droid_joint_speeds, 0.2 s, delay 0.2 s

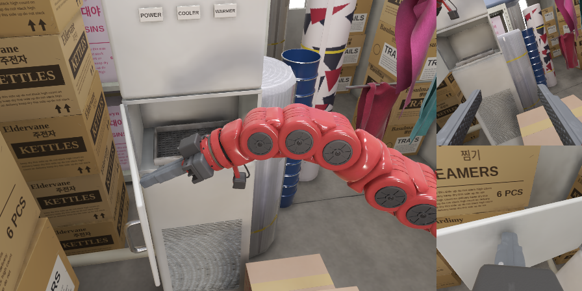R joints -23 30 23 8 9 -21 -7, 893 -320 1109, 85 -20 -49, -25 -97 -3, 0. L joints 17 28 -1 -5 76 -37 48, 646 11 931, -14 -99 -7, -96 15 -24, 80. Torso joints 593. Camera 825 139 1511, -12 -80 -59, -99 15 -1

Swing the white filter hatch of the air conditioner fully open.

[0.46, 0.00, -0.32, -0.14, 0.25, 0.33, -0.28, 1.00, 0.00, 0.00, 0.00, 0.00, 0.00, 0.00, 0.00, 0.00, 0.000]
